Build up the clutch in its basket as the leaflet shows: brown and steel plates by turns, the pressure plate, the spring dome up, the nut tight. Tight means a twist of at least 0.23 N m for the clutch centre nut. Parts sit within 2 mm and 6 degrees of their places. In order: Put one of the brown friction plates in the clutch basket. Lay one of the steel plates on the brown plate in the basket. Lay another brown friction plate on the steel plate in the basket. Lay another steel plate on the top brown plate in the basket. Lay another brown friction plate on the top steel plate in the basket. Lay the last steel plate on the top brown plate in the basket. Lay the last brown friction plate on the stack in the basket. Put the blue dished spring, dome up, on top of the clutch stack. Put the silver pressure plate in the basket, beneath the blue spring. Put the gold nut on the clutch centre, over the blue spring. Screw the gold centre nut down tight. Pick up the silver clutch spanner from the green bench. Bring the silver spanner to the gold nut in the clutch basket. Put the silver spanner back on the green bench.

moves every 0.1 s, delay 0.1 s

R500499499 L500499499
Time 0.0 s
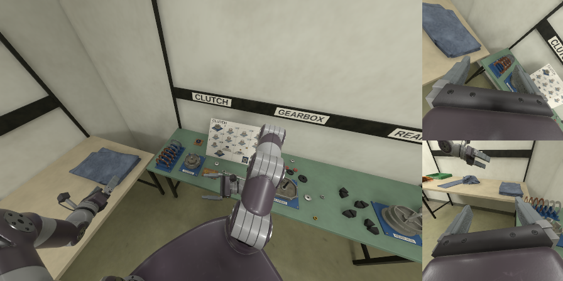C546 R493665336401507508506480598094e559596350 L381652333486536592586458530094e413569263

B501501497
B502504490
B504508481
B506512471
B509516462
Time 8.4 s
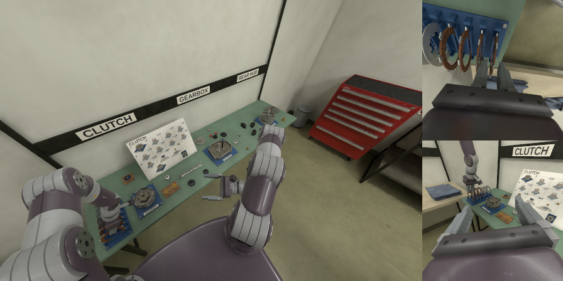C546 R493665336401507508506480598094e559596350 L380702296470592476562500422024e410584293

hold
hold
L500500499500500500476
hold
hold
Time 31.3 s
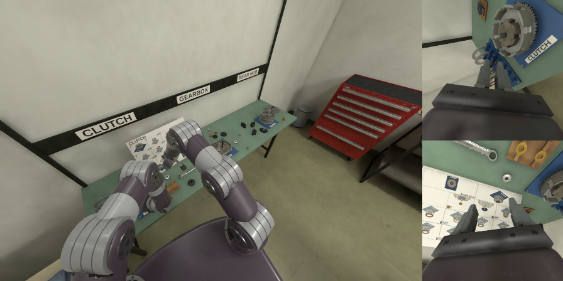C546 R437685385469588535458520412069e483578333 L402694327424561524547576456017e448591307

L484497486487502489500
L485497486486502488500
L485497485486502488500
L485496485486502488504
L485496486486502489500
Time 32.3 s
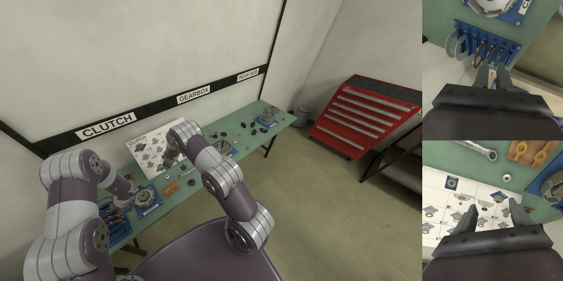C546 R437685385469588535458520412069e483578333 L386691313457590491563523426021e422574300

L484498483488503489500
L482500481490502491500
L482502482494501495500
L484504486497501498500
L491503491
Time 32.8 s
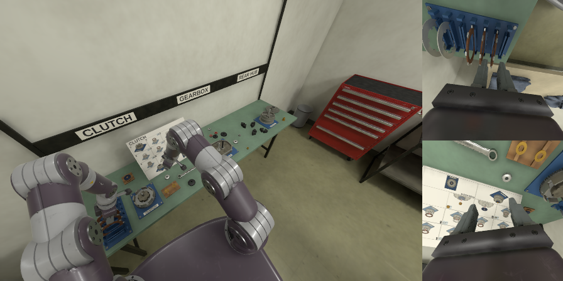C546 R437685385469588535458520412069e483578333 L376692304470593477562500422024e409575296

hold
hold
hold
hold
L501505499
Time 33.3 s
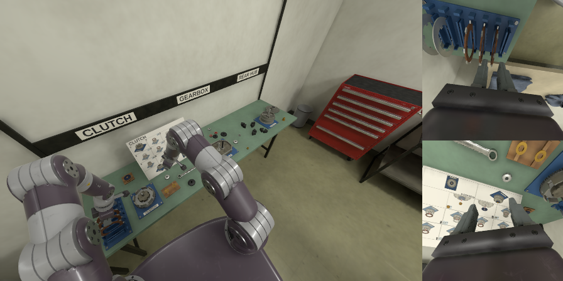C546 R437685385469588535458520412069e483578333 L375692303470592476562500422024e408575296

L501512499
L501518499
L501519499
L501514499
L501508500
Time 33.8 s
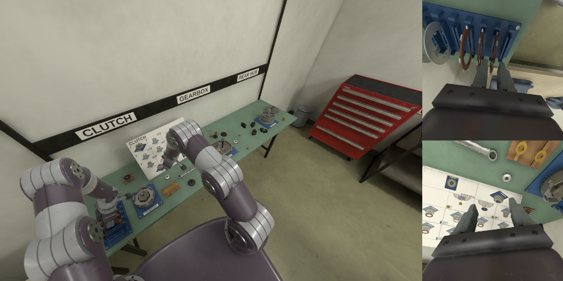C546 R437685385469588535458520412069e483578333 L375700303470592476562500422024e406582298

L501504500
L501501499
L501499499
hold
hold
L501499499500499500476
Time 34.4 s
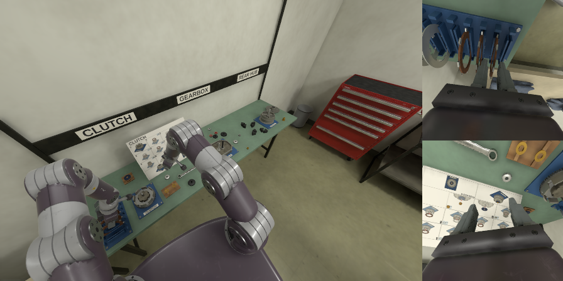C546 R437685385469588535458520412069e483578333 L375702303470592476562500422024e406583299

hold
hold
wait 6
L502499500
hold
hold
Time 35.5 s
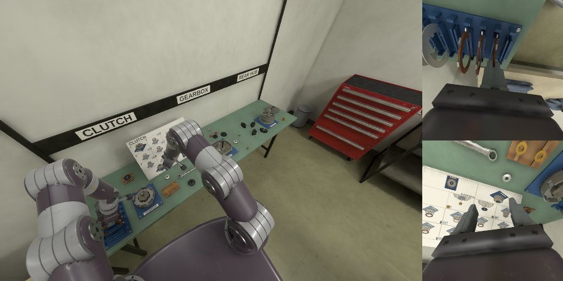C546 R437685385469588535458520412069e483578333 L375702303470592476563500422003e406583299

hold
L501493499
L501486499
L502478500501501501500
L506472502502501502500
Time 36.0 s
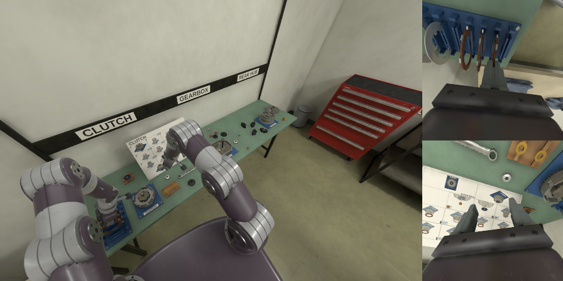C546 R437685385469588535458520412069e483578333 L375696303470592477562501422003e407579297

L514469507506501503500
L523468512511502505500
L529470515514503507500
L531473516516503507500
L525483516516503507500
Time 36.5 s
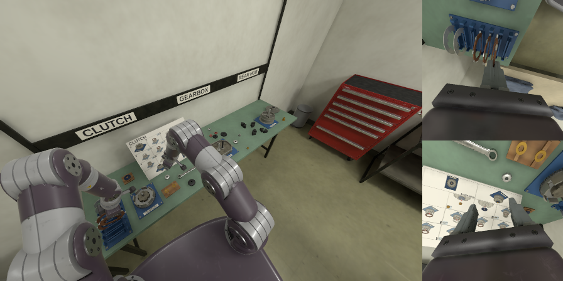C546 R437685385469588535458520412069e483578333 L385682309461592494558520421003e418566293

L518494514516504507500e518499495
L513503513516504507500
L511506513517503507500
L510506513517503507500
L511506512517504507500e512521497
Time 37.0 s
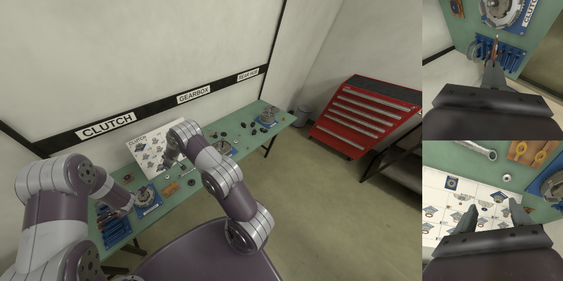C546 R437685385469588535458520412069e483578333 L394681317450583523549550428003e428565289

L511506512517504508500e511524500
L510506513517504508500e510525505
Re498499502 L509507513516504507500e509528508
L509509513516503507500
L509510514517503507500
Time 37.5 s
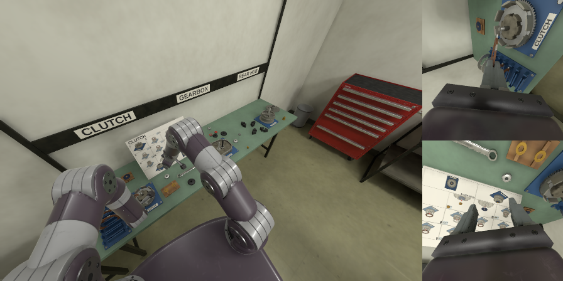C546 R437684385469588535458520412069e483577334 L399684325441562552535577446003e435580292

L509512513517504508500
L508511513516504508500
L508511513516504508500
L508512513516503508500
L509511512516503508500
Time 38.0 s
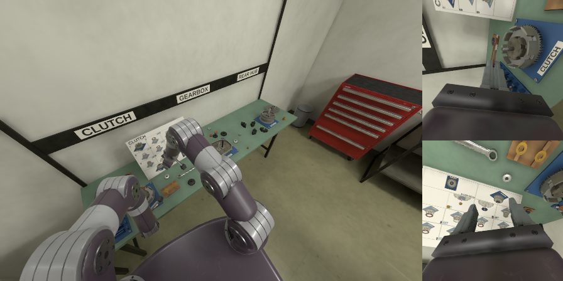C546 R437684385469588535458520412069e483577333 L404691333438535570520593471003e440602297

L507509509513503506500
L505506505509502504500
L502503502
L501500500501500501500
L500499499
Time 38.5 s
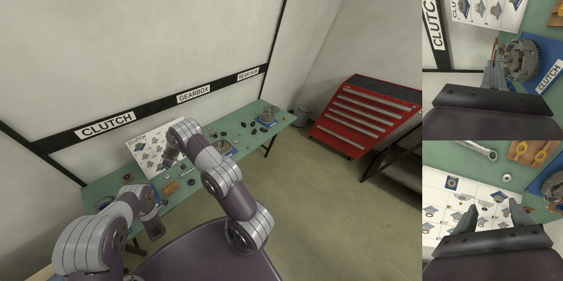C546 R437684385469588535458520412069e483577333 L406694336439521576513598484003e442614298

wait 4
L500499499
hold
hold
L500510499499500499500
L499521499498500498500
L499523498498500498500
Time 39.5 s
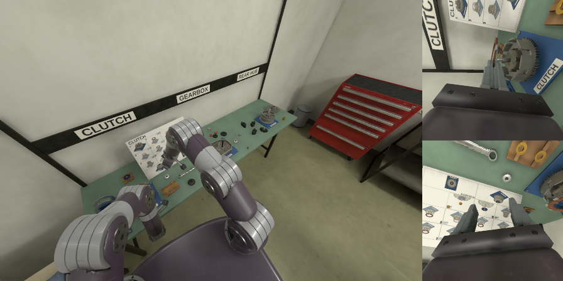C546 R437684385469588535458520412069e483577333 L405697336439522576514598483003e441615298

L500520498498500498500
L501516498498500499500
L501511498
L501505499
L501501499500500500510
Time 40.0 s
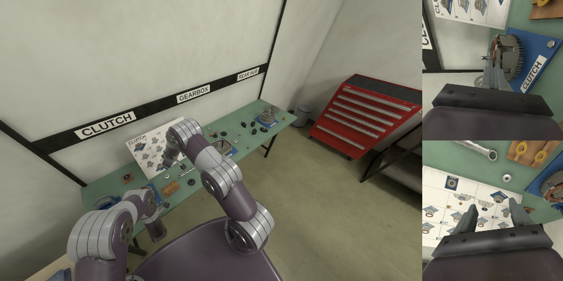C546 R437684385469588535458520412069e483577333 L405706336439525575516597480003e441623298

L500499499500500500507
L500498499
hold
hold
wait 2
L503498496
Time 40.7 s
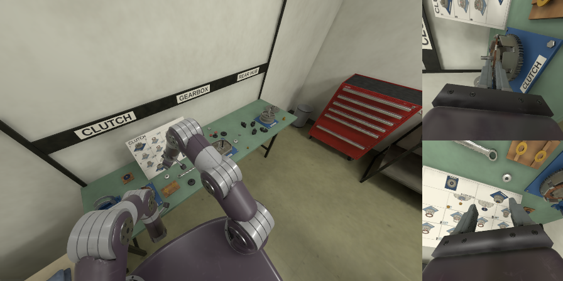C546 R437684385469588535458520412069e483577333 L405706336439526575516597480010e441624298

L506496493
L508495491
L508495490
L507496490
L506496493
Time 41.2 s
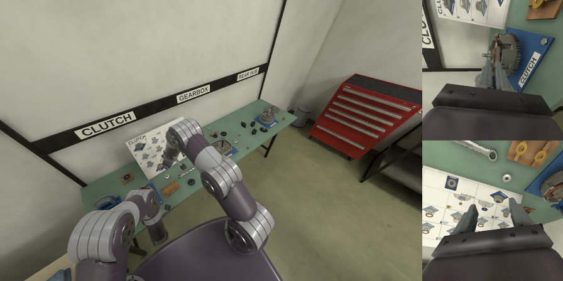C546 R437684385469588535458520412069e483577333 L408704332439526575516597480010e444622298

L503493497
L499489501
L495490506
L492495510
L492501509
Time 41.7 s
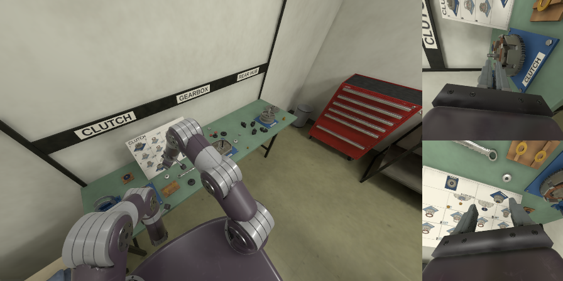C546 R437684385469588535458520412069e483577333 L408701333439526575516597480010e444619298

L495505506
L498507503
L500507500
L501505499
L501502499500500499500
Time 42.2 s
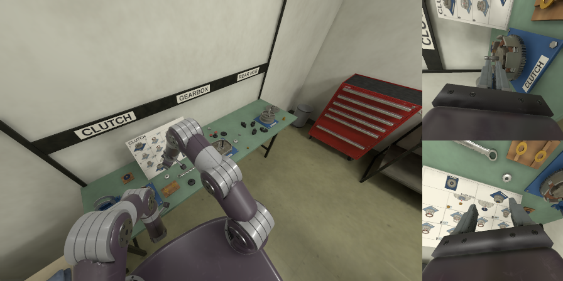C546 R437684385469588535458520412069e483577333 L406704335439525575516597480010e441621298

hold
hold
L502489497
L502479495
L499475496497499499500
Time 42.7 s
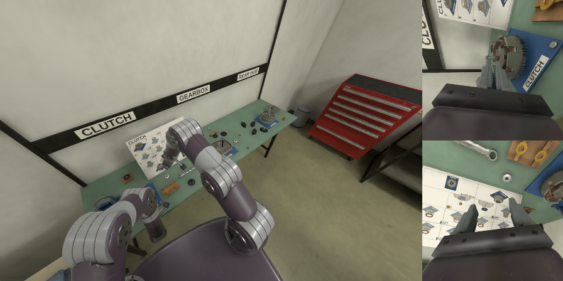C546 R437684385469588535458520412069e483577333 L406700334440526575517596480010e442617298

L494476497493498498503
L486485499488497496500
L480494501485496495500
L478498502484495495500
L479499502483495494500
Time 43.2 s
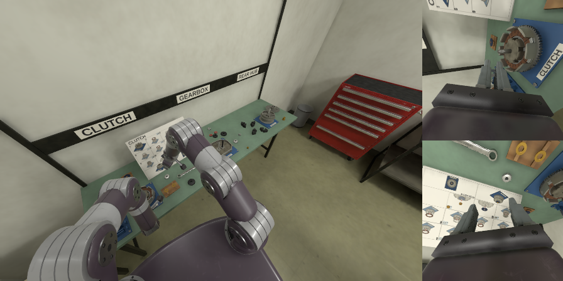C546 R437684385469588535458520412069e483577333 L400694334438544566524590463013e437602298

L480499501483495494500
L479498500484495494503
L479498500483495494500
L479498500483495494505
L479497500483495494500
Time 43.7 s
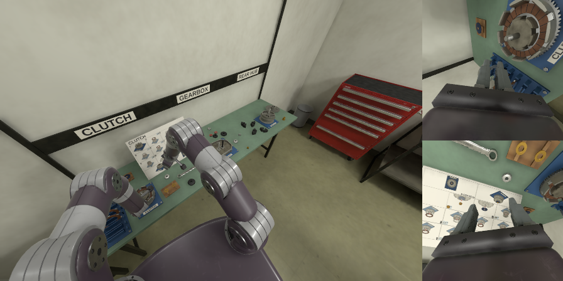C546 R437684385469588535458520412069e483577333 L388693335440567543537571440018e429588297

L480497499483496494500
L480497499483496494500
L480497499483495494500
L480497500484495495500
L481496500484496495504
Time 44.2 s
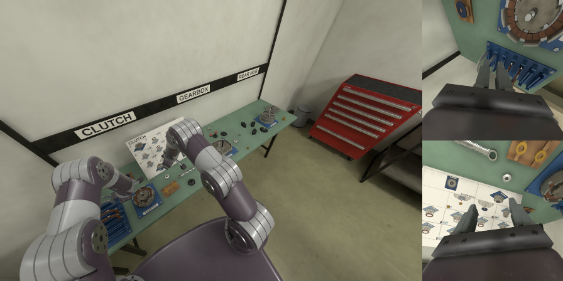C546 R437684385469588535458520412069e483577333 L375692335446584512550543425018e419582302

L480496499483496494500
L481495499483496494505
L482495499483496494500
L482496499483496494500
L480498496485496494500
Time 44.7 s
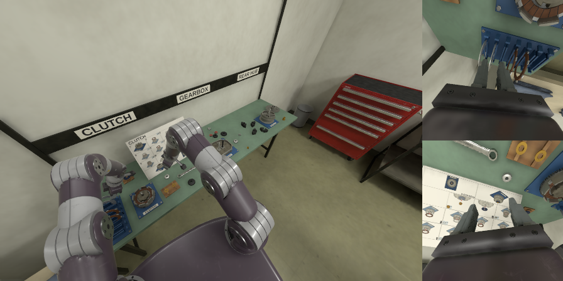C546 R437684385469588535458520412069e483577333 L365690335455588484559516421023e413586305

L478500492488497495500
L480503489493498498500
L484504487497499500500
L491502491
hold
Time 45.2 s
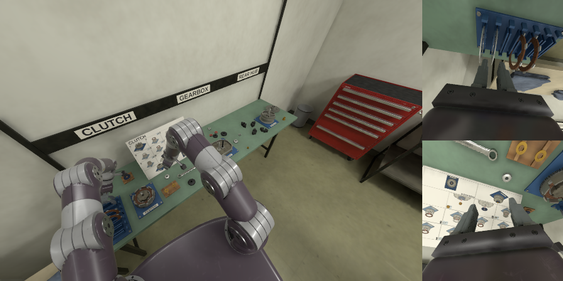C546 R437684385469588535458520412069e483577333 L355692330461587469563500422023e406596305

hold
hold
hold
hold
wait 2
L502506500
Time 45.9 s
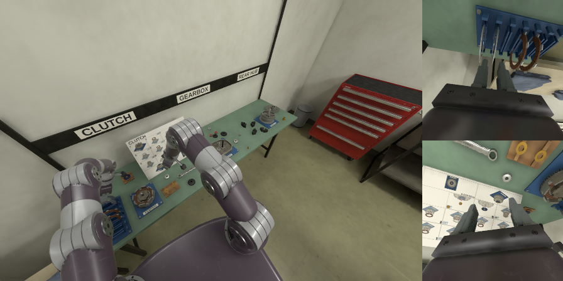C546 R437684385469588535458520412069e483577333 L355692330461587469563500422023e406597305

L502513500
L502519499500501500500
L501520499
L501516499
L501509499
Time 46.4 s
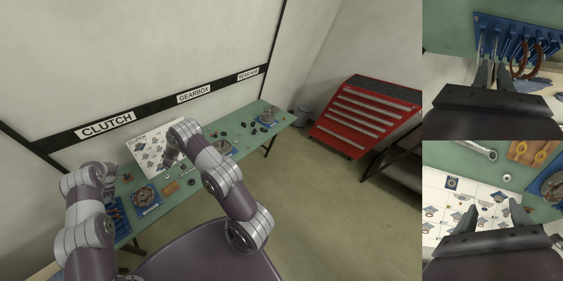C546 R437684385469588535458520412069e483577333 L355700331461587469562500422023e405604306

L501503499
hold
hold
L501499499500500500477
hold
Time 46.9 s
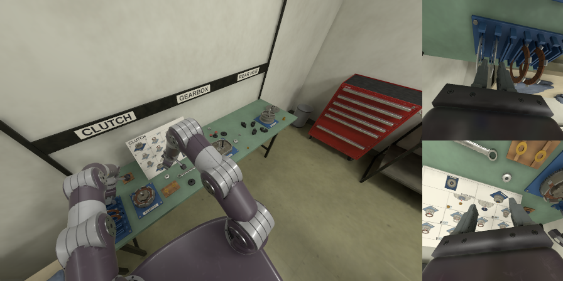C546 R437684385469588535458520412069e483577333 L355702331461587469562500422023e405605306

hold
hold
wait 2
L501493499
L502486500
L503477501501500500500
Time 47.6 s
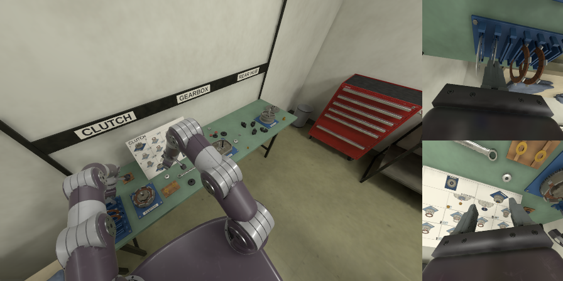C546 R437684385469588535458520412069e483577333 L355702330461587469562500422001e405604306

L506471502502500502500
L514468507506499505500
L523469513510498507500
L530470516512498509500
L532472516513499510500
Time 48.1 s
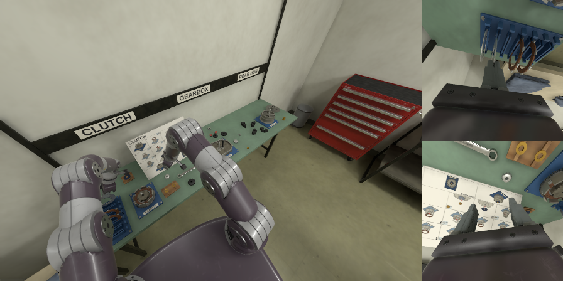C546 R437684385469588535458520412069e483577333 L361688334456587477562511423001e411589305

L529481512514499510500
L526492506514499510500
L524500502515498511500
L523504500515498511500
L523506499515499510500
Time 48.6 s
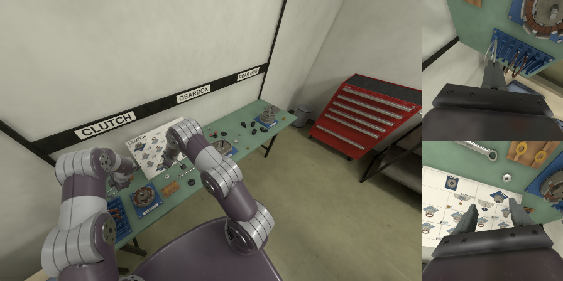C546 R437684385469588535458520412069e483577333 L377681340438579499558545432001e426578305

L523505498514499510500e519505508
L522504498514498510500e521509509
L522505499515499510500e523514508
L522507499515499511500e524520507
L522507500516499511500e525525508
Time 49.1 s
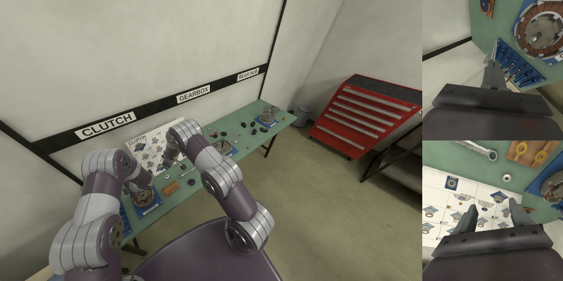C546 R437684385469588535458520412069e483577333 L388684339425564517548571449001e438584308

L521508500515499511500e525529508
L521509500515499510500e525532508
L521510500515499510500e526534507
L521510500515499510500e526536505
Re497499502 L521510500515499510500e526538501
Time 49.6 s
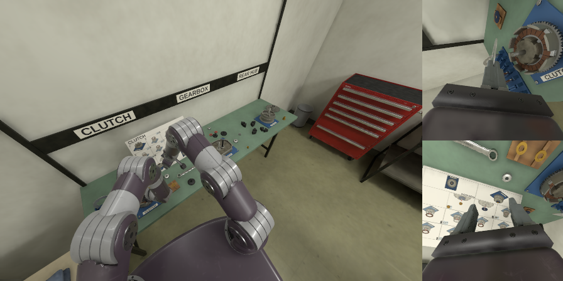C546 R437683385469588535458520412069e483576333 L400688340414541530533590472001e452599312

L521509500514499510500
L517507499511499508500
L511505498508500506500
L506502499
L502500499501500501500
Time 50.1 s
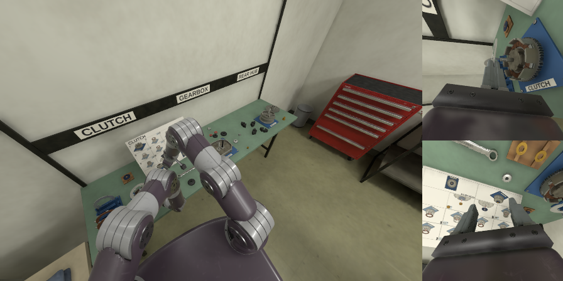C546 R437684385469588535458520412069e482577333 L408693340409521535520598492001e461614311

hold
hold
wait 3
L499499498
hold
hold
